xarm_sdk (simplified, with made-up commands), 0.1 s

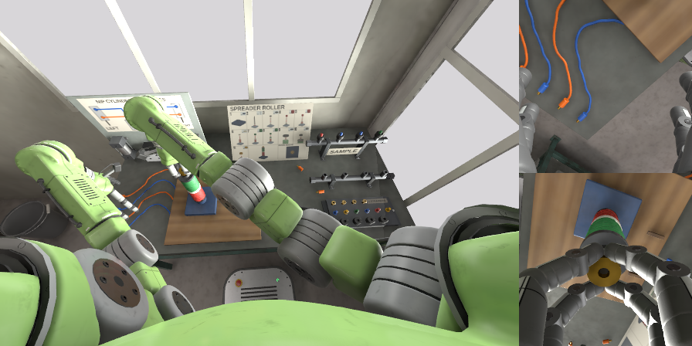R 481 247 294, -1 0 -100, 95 33 -1, 0, tips 19 -9 145, 18 7 145, -18 7 145, -18 -9 145. L 407 472 242, 4 -5 -100, -75 -66 0, 126, tips 18 74 147, 18 -74 147, -18 -74 147, -18 74 147. Base. Camera 103 -1 854, 53 -4 -85, -7 -100 0
right.set_servo_cartesian([480.6, 247.2, 293.8, -179.5, -0.3, 109.1])
right.set_gripper_position(0)
right.move_thumb(19.2, -8.7, 144.8)
right.move_index(18.4, 6.9, 145.0)
right.move_middle(-18.4, 6.7, 144.6)
right.move_ring(-18.4, -8.6, 145.4)
left.set_servo_cartesian([406.8, 472.1, 242.0, 180.0, -3.6, -48.8])
left.set_gripper_position(850)
left.move_thumb(18.4, 74.0, 146.6)
left.move_index(18.4, -74.1, 146.5)
left.move_middle(-18.4, -74.1, 146.5)
left.move_ring(-18.4, 74.1, 146.5)
base.move(0.0, 0.0, 0.0)

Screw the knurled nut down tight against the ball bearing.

right.set_servo_cartesian([479.9, 247.1, 294.8, -179.4, -0.2, 82.1])
right.move_thumb(18.1, -2.0, 142.0)
right.move_index(18.4, -4.9, 139.7)
right.move_middle(-18.4, -4.4, 139.6)
right.move_ring(-18.4, 4.4, 140.4)
left.set_servo_cartesian([406.8, 472.1, 242.2, 180.1, -3.6, -48.8])
base.move(0.0, -0.1, 0.0)
